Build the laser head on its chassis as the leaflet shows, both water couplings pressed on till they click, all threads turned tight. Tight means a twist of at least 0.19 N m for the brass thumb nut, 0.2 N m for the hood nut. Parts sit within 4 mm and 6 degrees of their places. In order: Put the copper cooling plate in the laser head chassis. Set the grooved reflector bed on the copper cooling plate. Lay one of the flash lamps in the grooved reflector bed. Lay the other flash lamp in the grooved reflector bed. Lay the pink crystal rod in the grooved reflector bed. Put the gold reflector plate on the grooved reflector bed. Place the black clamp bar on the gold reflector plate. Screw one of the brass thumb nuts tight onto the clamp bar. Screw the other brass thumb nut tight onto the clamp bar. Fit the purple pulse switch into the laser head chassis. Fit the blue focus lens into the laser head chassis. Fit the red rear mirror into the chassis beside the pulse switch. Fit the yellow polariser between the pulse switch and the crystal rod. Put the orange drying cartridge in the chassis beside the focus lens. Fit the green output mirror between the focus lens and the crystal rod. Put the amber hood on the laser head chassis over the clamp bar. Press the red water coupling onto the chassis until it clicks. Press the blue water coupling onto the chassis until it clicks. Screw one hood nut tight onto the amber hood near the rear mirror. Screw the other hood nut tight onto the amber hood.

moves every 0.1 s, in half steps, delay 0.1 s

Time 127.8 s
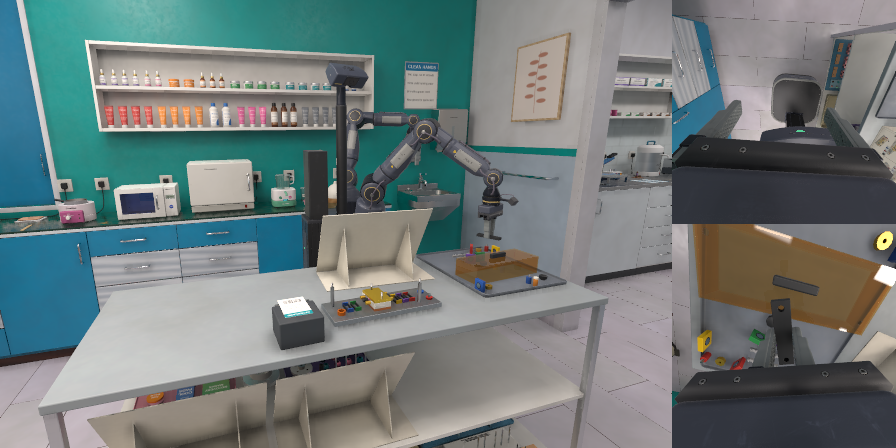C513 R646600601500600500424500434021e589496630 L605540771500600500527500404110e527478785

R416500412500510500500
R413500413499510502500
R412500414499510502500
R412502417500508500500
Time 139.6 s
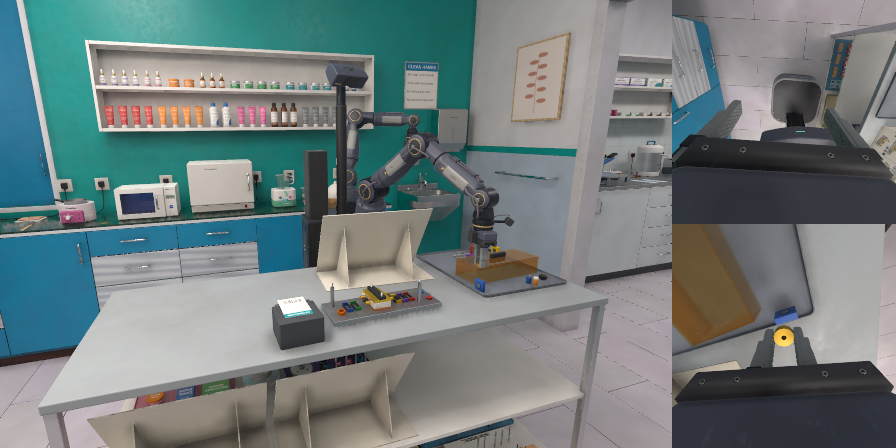C513 R619608552501600500513499401025e577506605 L605541771500600500527500404110e528478785

R385484474502482501500
R385490474500484500500
R382494472500484500500
R383494473500482500500
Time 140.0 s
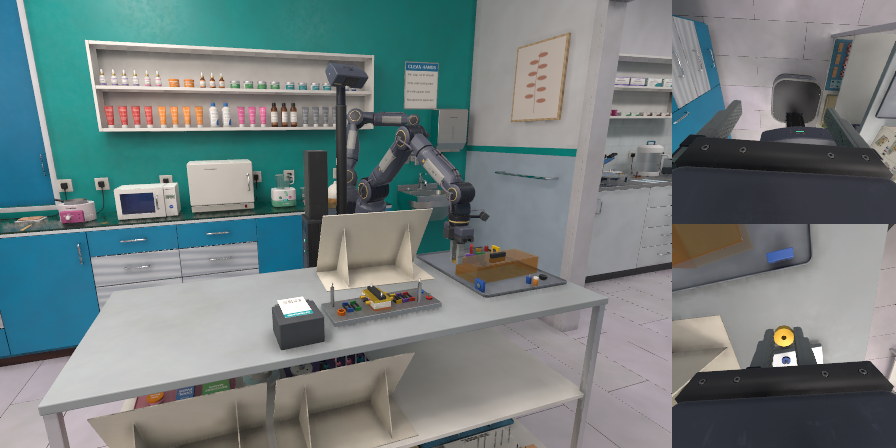C513 R595605546500600500525500403025e566501604 L605541771500600500527500404110e528478785

R382494474500482500500
R385494474500482500500
R385496474500482500500
R385496474499482502500
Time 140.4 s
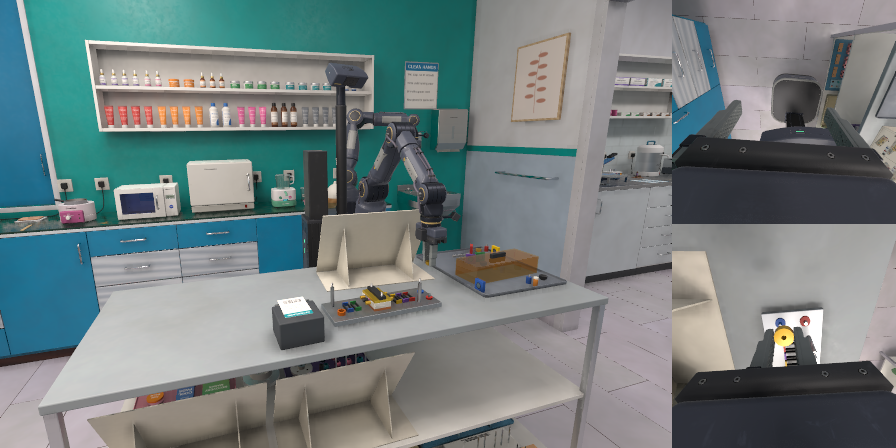C513 R571604540500600501537500407025e557500602 L605540771500600500527500404110e528478785

R385496474499484502500
R383494473500482500500
R383496473500482500500
R388502473498482499500
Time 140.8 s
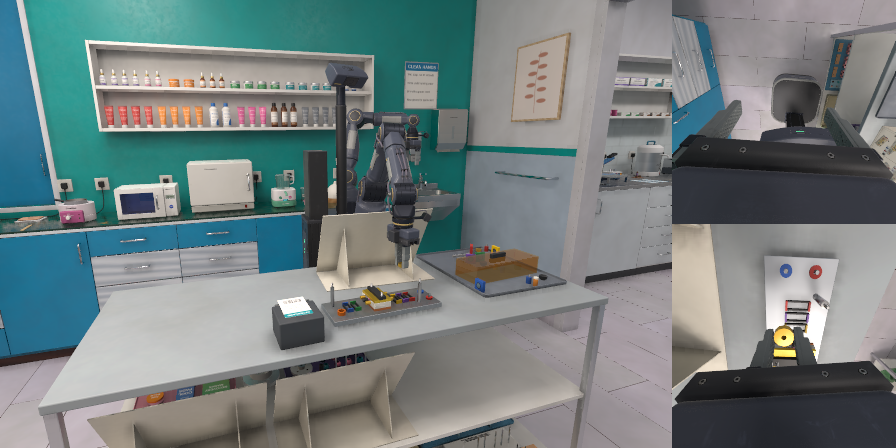C513 R548603534500600501549500413025e548502599 L605540771500600500527500404110e528478785

R401520479498484499500
R422536484500486500500
R457542491499492502500
R482538497499496502500
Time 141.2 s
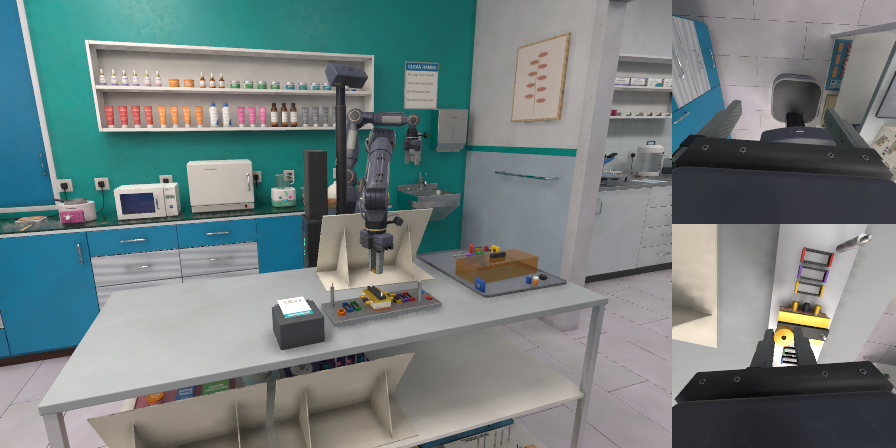C513 R529609530501600501558500418025e541508594 L604540771500600500527500404110e528478785

R496522502
R499506502
hold
hold
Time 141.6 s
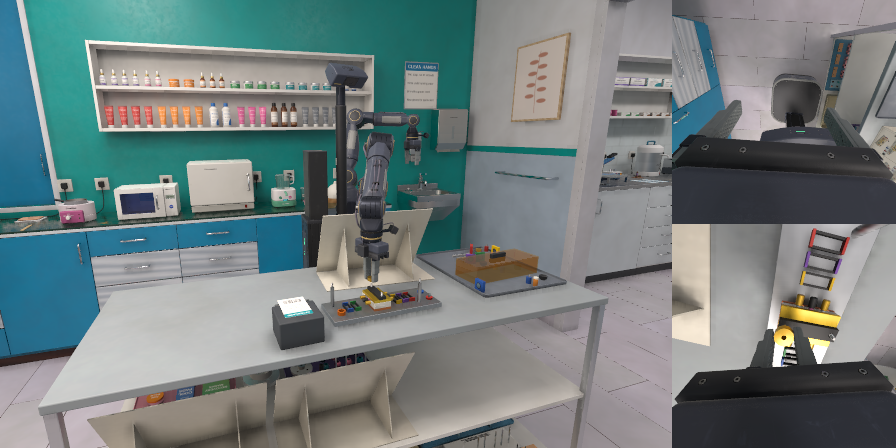C513 R528613530500600500559500419025e541509593 L604540771500600500527500404110e528478785

hold
hold
hold
R500500503500498500500
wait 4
R497500500
R497502500
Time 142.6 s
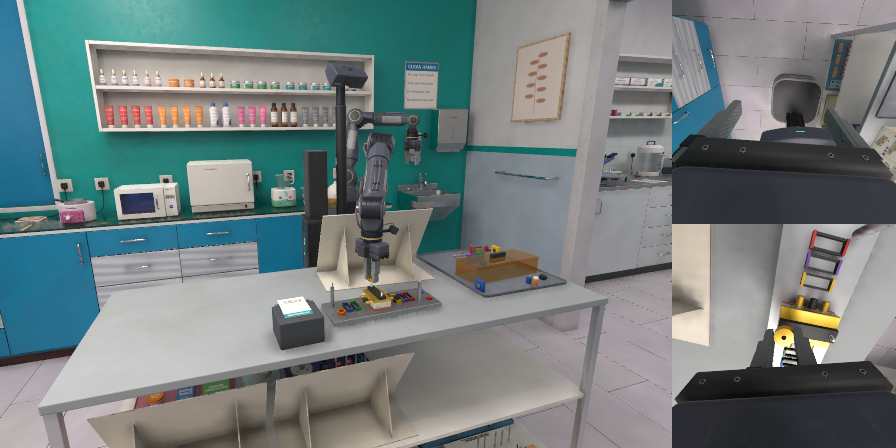C513 R529613530500600500559500420025e541510593 L604540771500600500527500404110e528478785

R497504500
R500506500
R499506502
R499506502
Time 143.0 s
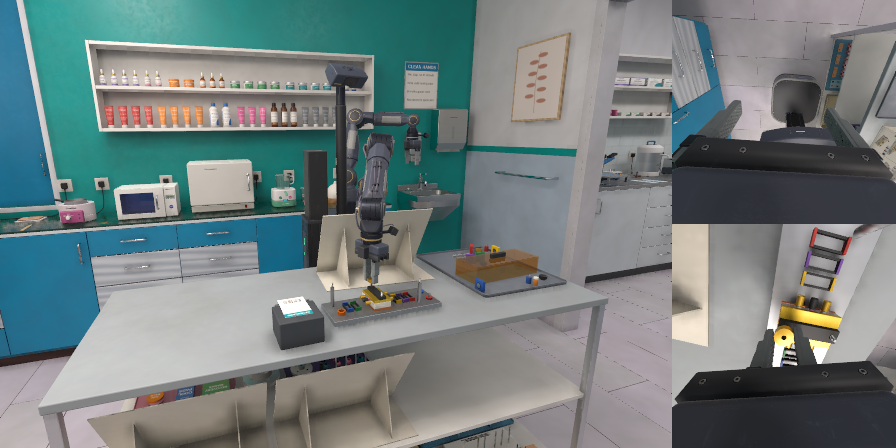C513 R529614529500600500559500420025e541510592 L604540771500600500527500404110e528478785

R499508502
R499510502
R499510502
R499508502
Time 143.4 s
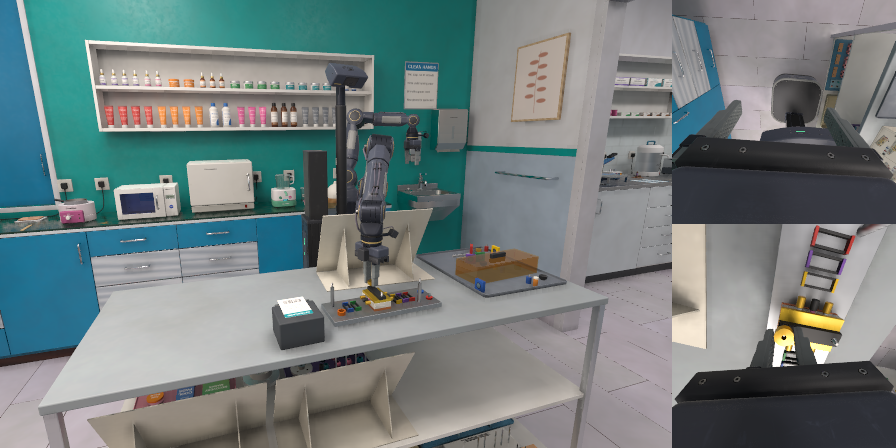C513 R528616529500600500559500420025e541511591 L604540771500600500527500404110e528478785

R499498502
hold
hold
hold
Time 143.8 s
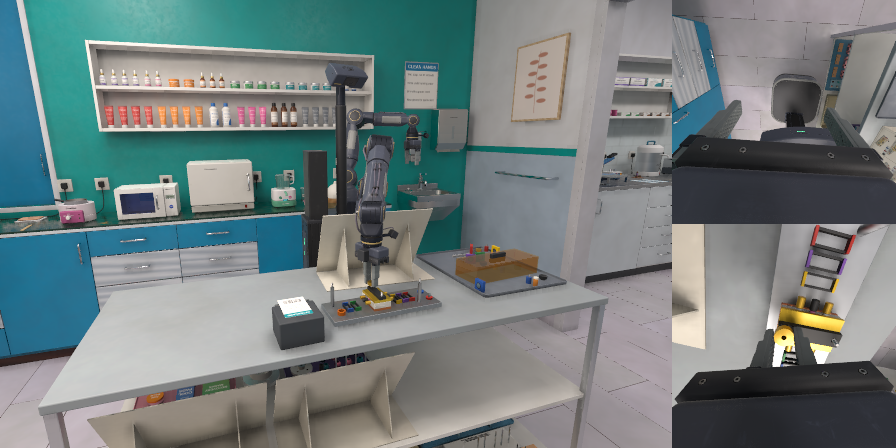C513 R528616529500600500559500420025e541511591 L605540771500600500527500404110e528478785

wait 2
R499498502498546499500
R499498502498592499500
R499498502500614500500
R499498502498616499500
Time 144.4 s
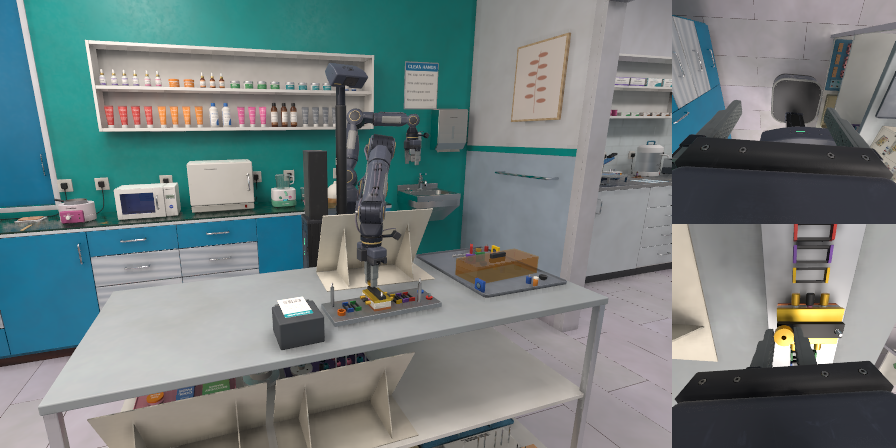C513 R528616529500600500522500403025e544512591 L605540771500600500527500404110e528478785

R500498500498616499500
R500498500500616500500
R500498500500616500500
R500498500498618499500
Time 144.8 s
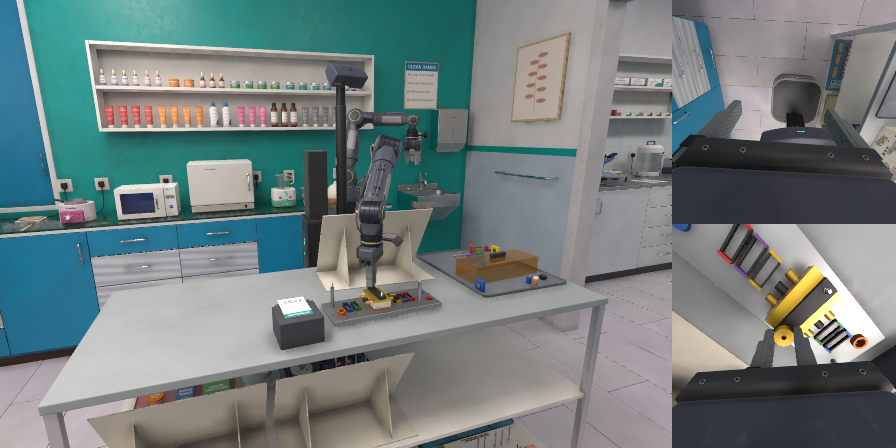C513 R528617530500600500444500417025e549513591 L604540771500600500527500404110e528478785

R500498500498616499500
R498498499498616499500
R498498499500616500500
R498498499500614500500
